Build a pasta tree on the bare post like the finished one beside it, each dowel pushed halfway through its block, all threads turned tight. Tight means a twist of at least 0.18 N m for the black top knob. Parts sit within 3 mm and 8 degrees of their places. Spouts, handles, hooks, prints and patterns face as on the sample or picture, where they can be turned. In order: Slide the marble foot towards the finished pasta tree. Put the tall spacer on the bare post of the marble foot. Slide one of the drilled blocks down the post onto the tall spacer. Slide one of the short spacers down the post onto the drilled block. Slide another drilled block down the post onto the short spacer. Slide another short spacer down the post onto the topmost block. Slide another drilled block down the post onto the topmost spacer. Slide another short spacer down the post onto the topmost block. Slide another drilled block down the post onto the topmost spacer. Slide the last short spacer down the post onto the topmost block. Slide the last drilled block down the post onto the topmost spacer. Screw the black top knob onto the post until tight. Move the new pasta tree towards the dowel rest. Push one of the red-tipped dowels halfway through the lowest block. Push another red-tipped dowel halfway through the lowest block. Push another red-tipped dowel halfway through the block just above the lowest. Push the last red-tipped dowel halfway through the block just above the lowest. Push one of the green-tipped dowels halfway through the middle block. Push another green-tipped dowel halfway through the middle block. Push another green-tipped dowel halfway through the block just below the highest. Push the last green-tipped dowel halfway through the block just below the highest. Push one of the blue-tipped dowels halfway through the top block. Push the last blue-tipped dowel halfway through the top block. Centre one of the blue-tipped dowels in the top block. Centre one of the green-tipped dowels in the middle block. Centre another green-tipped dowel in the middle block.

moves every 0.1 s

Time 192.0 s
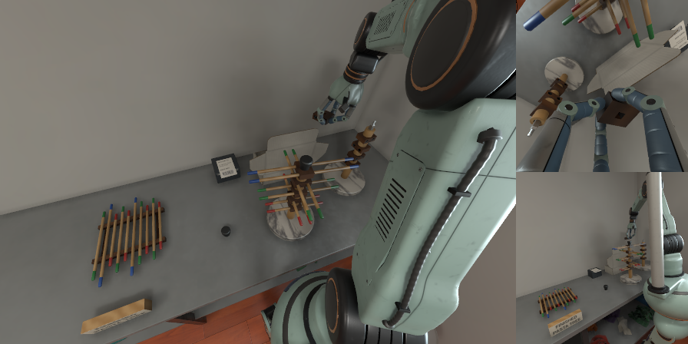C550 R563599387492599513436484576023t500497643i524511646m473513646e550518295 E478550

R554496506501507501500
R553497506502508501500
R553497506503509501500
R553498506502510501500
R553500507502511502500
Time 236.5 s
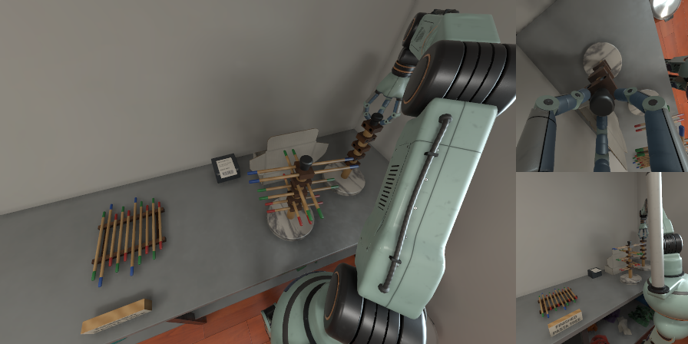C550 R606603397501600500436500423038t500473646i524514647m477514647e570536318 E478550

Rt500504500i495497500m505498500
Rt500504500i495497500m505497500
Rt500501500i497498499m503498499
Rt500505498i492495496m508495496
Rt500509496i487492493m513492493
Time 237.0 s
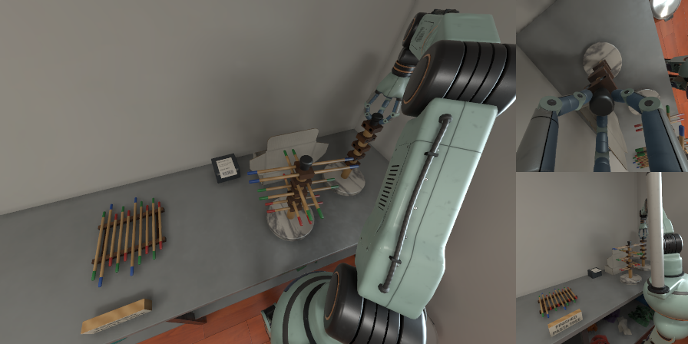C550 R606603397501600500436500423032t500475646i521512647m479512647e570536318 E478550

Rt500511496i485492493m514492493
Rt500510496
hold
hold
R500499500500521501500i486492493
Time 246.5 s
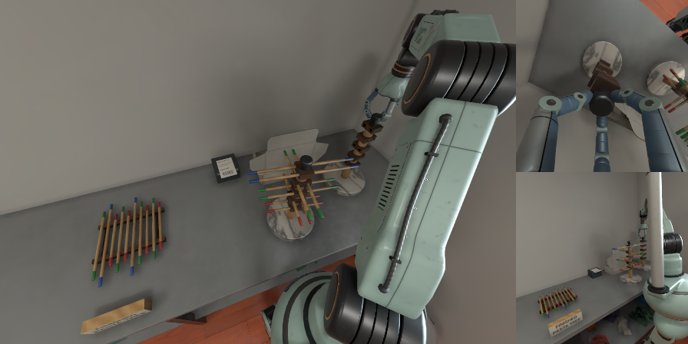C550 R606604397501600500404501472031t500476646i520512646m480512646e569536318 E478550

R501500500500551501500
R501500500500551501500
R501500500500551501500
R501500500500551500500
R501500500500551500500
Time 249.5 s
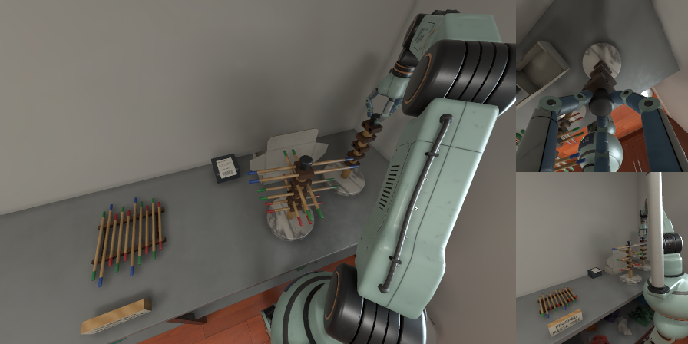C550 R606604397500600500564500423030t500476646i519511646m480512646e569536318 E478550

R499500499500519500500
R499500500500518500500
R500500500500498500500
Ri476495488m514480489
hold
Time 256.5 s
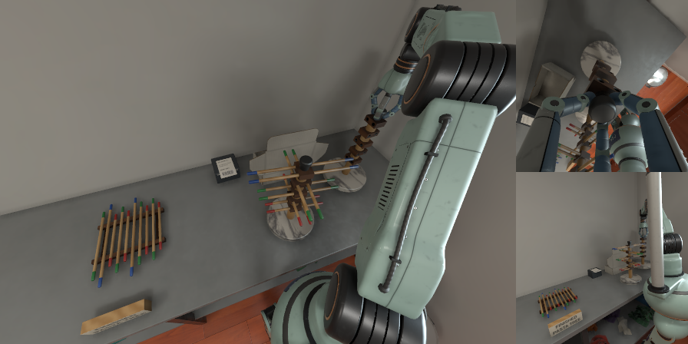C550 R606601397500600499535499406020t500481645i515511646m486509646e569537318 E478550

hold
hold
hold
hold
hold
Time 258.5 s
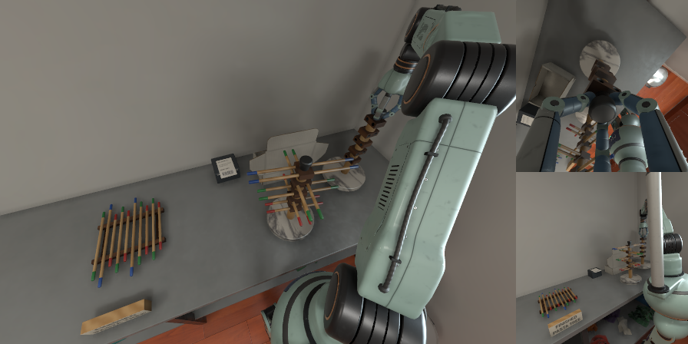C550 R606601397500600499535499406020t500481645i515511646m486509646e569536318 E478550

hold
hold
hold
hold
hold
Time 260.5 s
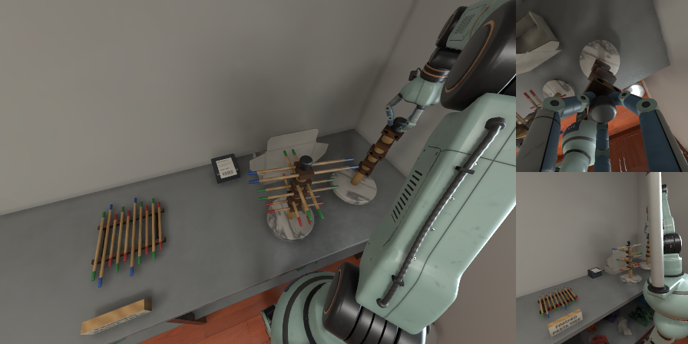C550 R611597375500600501577501436020t500481645i515511645m486509646e567524301 E478550

R505492480501487500500
R504491479501488500500
R504491479501488500500
R504491480501488500500
R504492481500488501500
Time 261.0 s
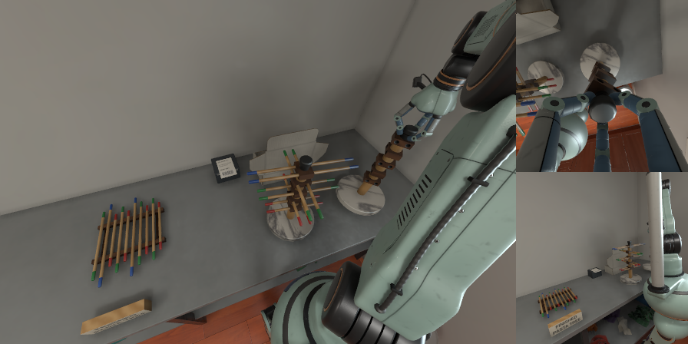C550 R614597365500600501590500456020t500481645i515511645m486509646e565520294 E478550

R504492480500487501500
R504491480501487500500
R504491481501488500500
R504491481501488501500
R504492481500488501500
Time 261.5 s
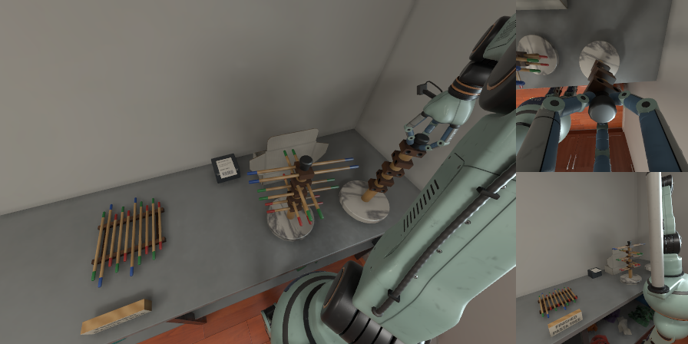C550 R617598355500600501598501478020t500481645i515511645m486509646e564517288 E478550

R504492482500489500500
R503492486500492500500
R501491490500495501500
R500491494500497501500
hold
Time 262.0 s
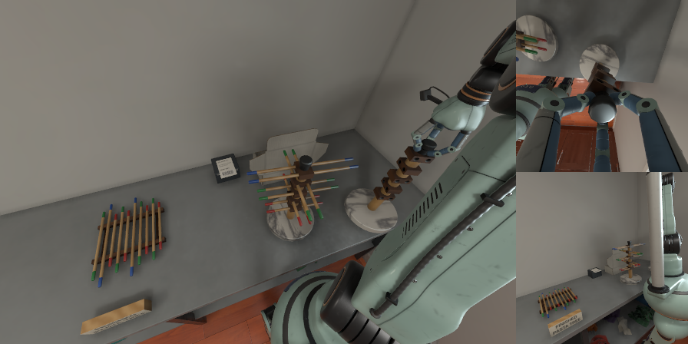C550 R619598350500600501599500490020t500481645i516511646m487509645e562516285 E478550

hold
hold
hold
hold
hold
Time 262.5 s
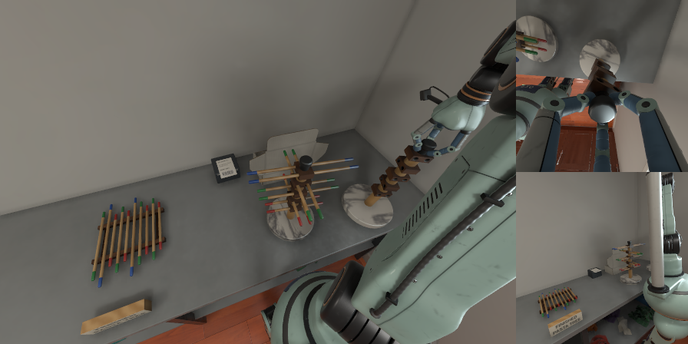C550 R618598350500600501599500490020t500481645i515511646m486509645e562516285 E478550

hold
B500501500
B499503500
B498504500
B498505499
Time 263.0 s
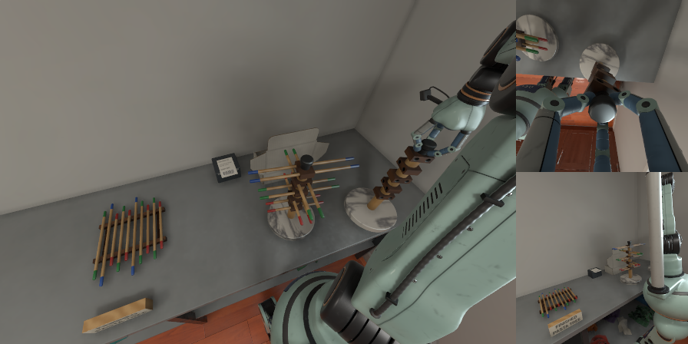C550 R619597350500600501599500490020t500481645i516511646m487509645e563516285 E478550

R499492499501500501500 B498507499
B498508499
B498509500
R499491498 B497509499
B497509499
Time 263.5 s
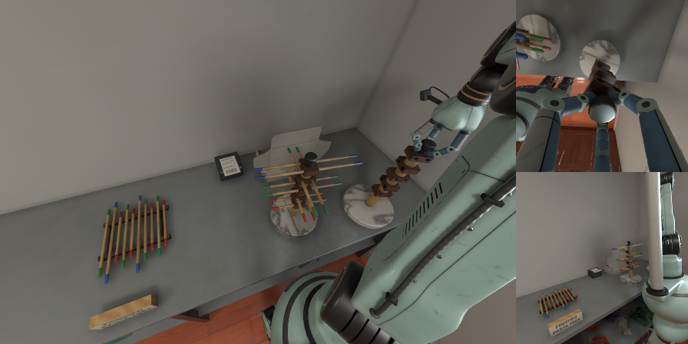C550 R619598350500600501599500490020t500481645i515511646m487509645e563516285 E478550

B497510499
B497510499
R498491499500500501500 B497509499
B497509499
B498509500
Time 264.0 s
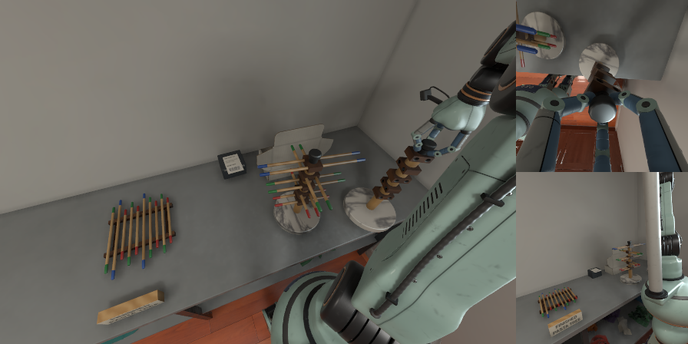C550 R618598350500600501599500490020t500481645i516511646m487509645e563516286 E478550

B498508500
R499491499501500501500 B498506499
B498505499
B499504500
hold
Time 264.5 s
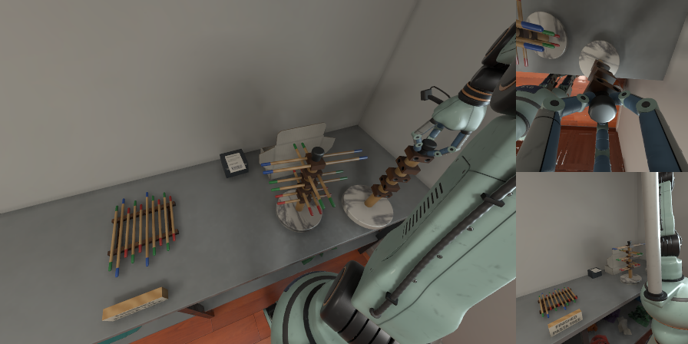C550 R619597350499600501599501490020t500481645i515511646m487509645e563516285 E478550

B499501500
hold
B499502499
B499504499
B499505500
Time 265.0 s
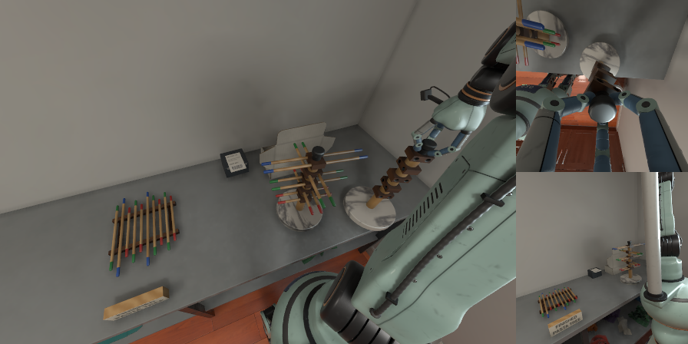C550 R619598350500600501599500490020t500481645i515511646m487509645e563516285 E478550

B499506500
B498507499
B497508499
B497509499
B497510499
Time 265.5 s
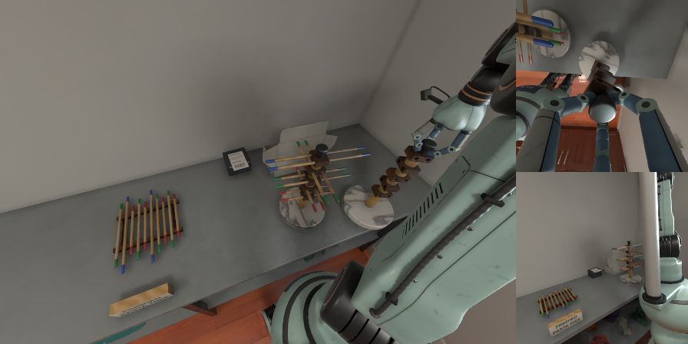C550 R619597350500600501599501490020t500481645i515511646m487509645e563516286 E478550

B497510499
B497510500
R499492499 B497509500
B497509499
B498509499
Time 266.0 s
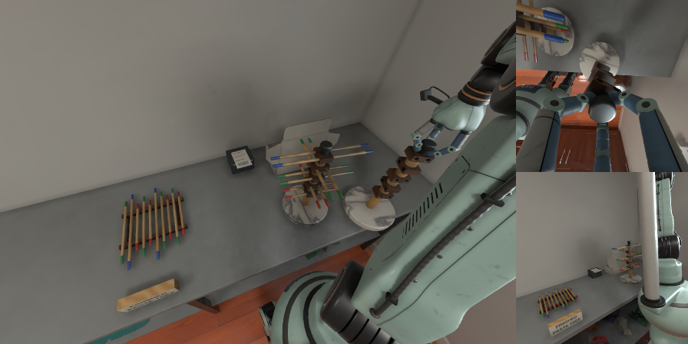C550 R619598350500600501599500490020t500481645i515511646m487509645e563516286 E478550

B498508499
B498507499
B498505499
B498504500
B499503500
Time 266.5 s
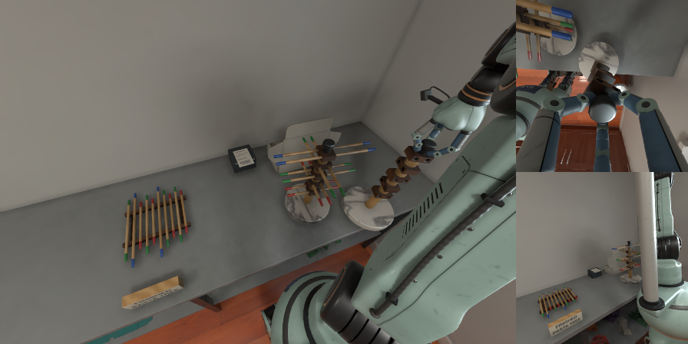C550 R619598350499600501599501490020t500481645i515511646m487509645e563516285 E478550

hold
hold
B500501500
B499503500
B498505500
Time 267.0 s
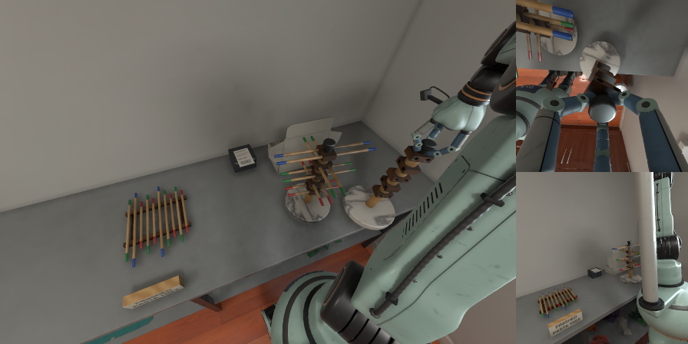C550 R619598350500600501599500490020t500481645i515511645m487509645e562516285 E478550

B498507499
B498508499
B498508499
B497508499
B497509499
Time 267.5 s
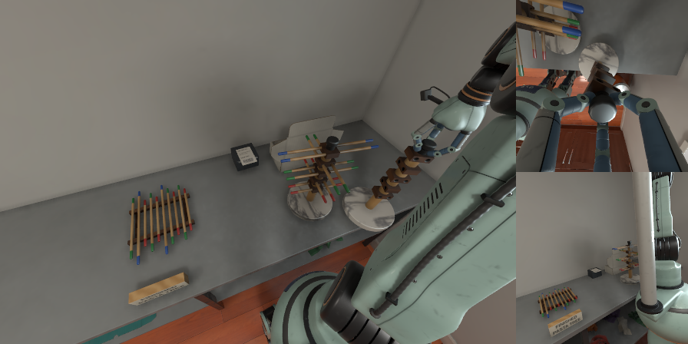C550 R619598350500600501599501490020t500481645i515511646m487509645e563516285 E478550

B497510500
B497510500
B497510499
B497509499
B497509499
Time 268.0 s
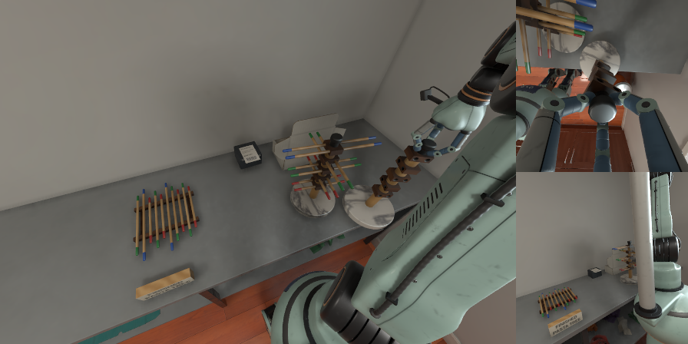C550 R619598350500600501599500490020t500481645i515511645m487509645e563516285 E478550

B498508499
B498507499
B498505500
B499504500
hold
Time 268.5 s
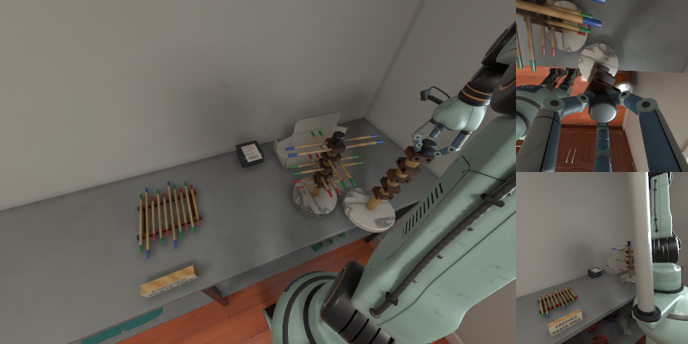C550 R619598350499600501599501490020t500481645i515511646m487509645e563516285 E478550

B500501500
B499501500
B499502500
B499503499
B499505499
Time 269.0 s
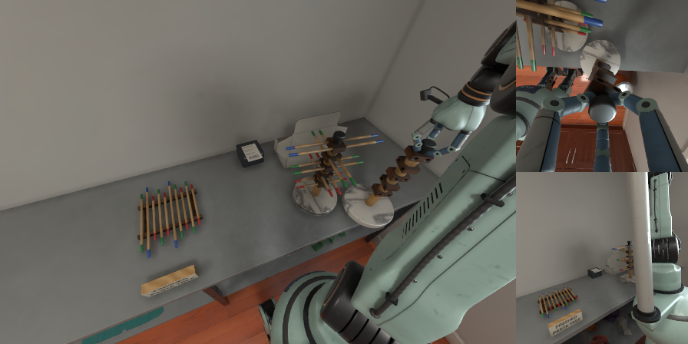C550 R619598350500600501599500490020t500481645i515511645m487509645e563516285 E478550

B498506499
B498507500
B497508500
B497509499
B497509499
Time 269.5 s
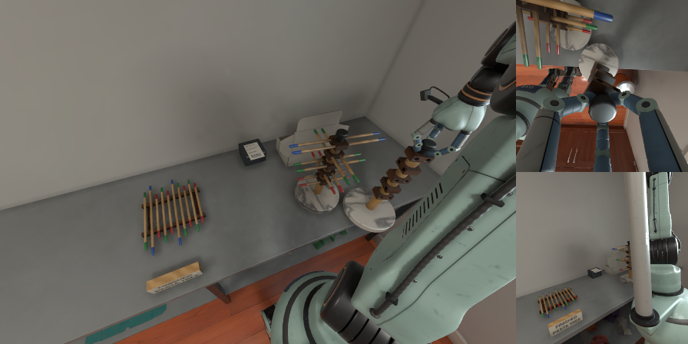C550 R619598350500600501599501490020t500481645i515511646m487509645e563516286 E478550

B497510499
B497510499
B497510499
B497509499
B498509499
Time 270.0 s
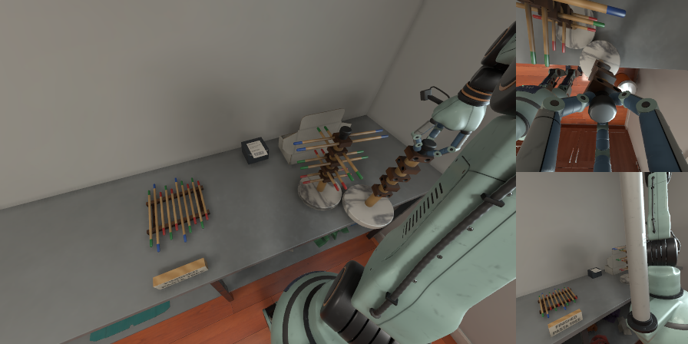C550 R619598350500600501599500490020t500481645i515511645m487509645e563516286 E478550

B498508500
B498507500
B498506499
B498505499
B499503500
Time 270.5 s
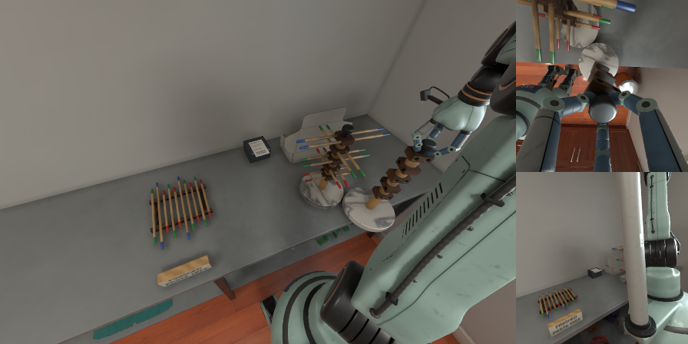C550 R619598350500600501599501490020t500481645i515511646m487509645e563516286 E478550

B500502500
hold
B499501500
B499502500
B499504500
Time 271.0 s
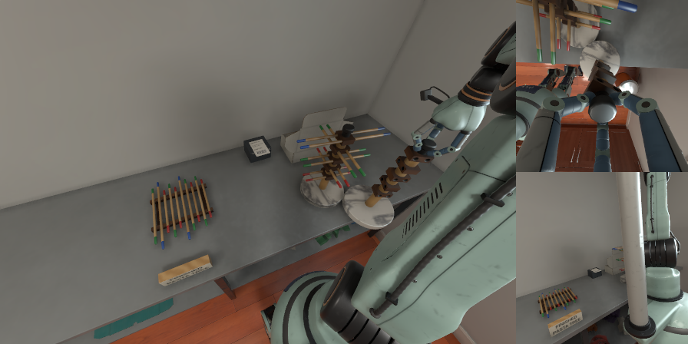C550 R618598350500600501599501490020t500481645i515511645m487509645e562516285 E478550

B498505499
B498507499
B498508499
B498508500
B497509500
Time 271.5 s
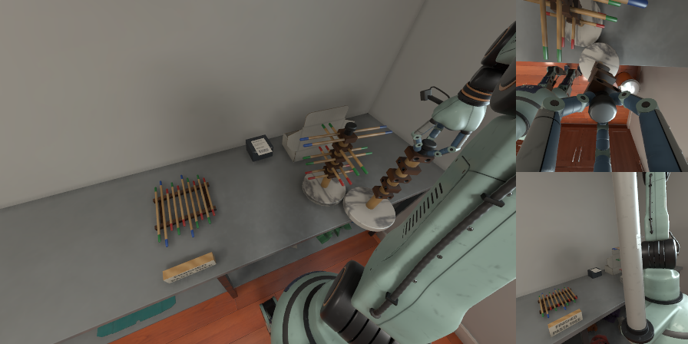C550 R619597350500600501599500490020t500481645i515511646m487509645e563516285 E478550

B497510499
B497510499
B497510499
B497509499
B497509499
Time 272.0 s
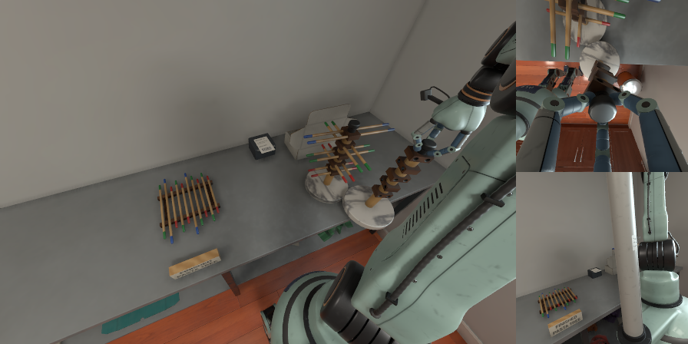C550 R619598350500600501599500490020t500481645i515511646m487509645e563516285 E478550

B497509499
B498508499
B498507499
B498505500
B498504500
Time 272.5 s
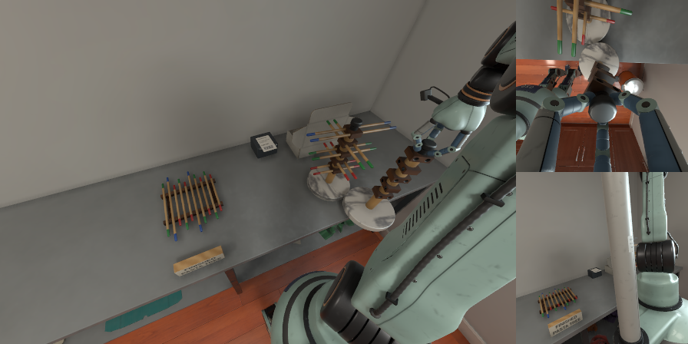C550 R619598350500600501599500490020t500481645i515511646m487509645e563516285 E478550

B499503500
hold
hold
B500501500
B499503500
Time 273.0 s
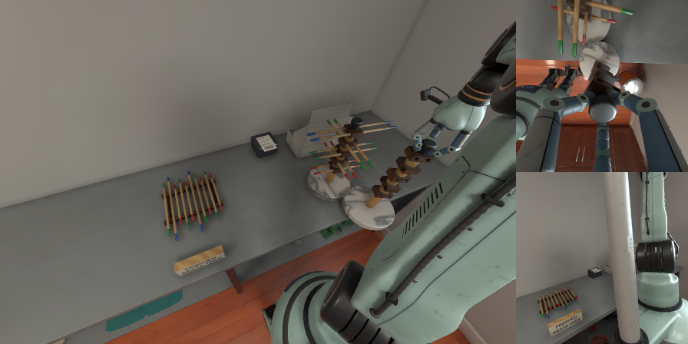C550 R618598350500600501599501490020t500481645i515511645m487509645e562516285 E478550

B498505499
B498506499
B498507499
B498508500
B498509499
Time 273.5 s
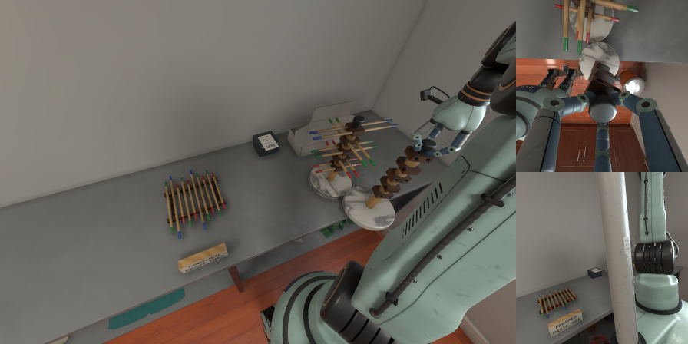C550 R619598350500600501599500490020t500481645i515511645m487509645e563516285 E478550

B497509499
B497510499
B497510499
B497510499
B497509499
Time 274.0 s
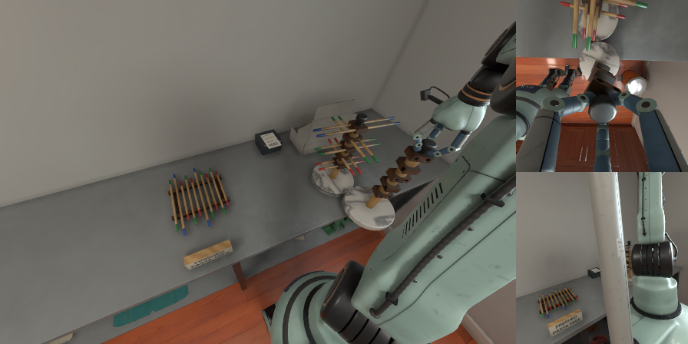C550 R619598350500600501599501490020t500481645i515511645m487509645e563516286 E478550

B497508500
B497508500
B498507499
B499506499
B499504500
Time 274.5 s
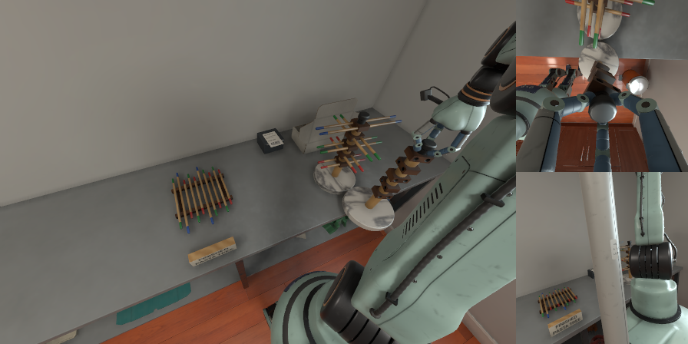C550 R619597350500600501599500490020t500481645i515511645m487509645e563516285 E478550

B499503500
hold
hold
B499501500
B499503500
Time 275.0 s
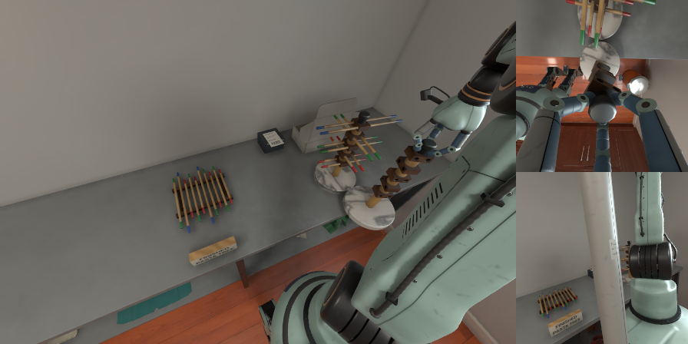C550 R619598350500600501599501490020t500481645i515511645m487509645e562516285 E478550

B499505499
B498506499
B498507500
B498508500
B497509499
